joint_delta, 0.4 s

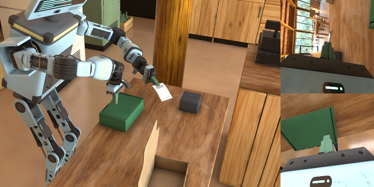R joints 120 23 -113 97 99 -71 74, 480 -96 157, 0 0 -100, -8 -100 0, 0. L joints 76 47 -78 92 9 -9 -30, 644 156 162, 77 -59 -26, -21 16 -96, 0. Torso joints 470. Base. Camera 1059 -1475 1148, -26 81 -53, 95 32 4

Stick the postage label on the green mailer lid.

R500500500500500500500501 L611514340504529663500499 B500500500
